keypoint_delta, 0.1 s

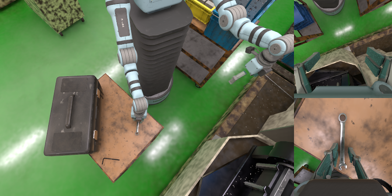R -44 895 197, -9 99 -8, -99 -9 5, 30. L 467 633 341, 0 100 0, 92 0 39, 120. Camera 1670, 1 94 35, 100 -1 0

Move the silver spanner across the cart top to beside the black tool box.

R501503500500500498500501498 L500500500
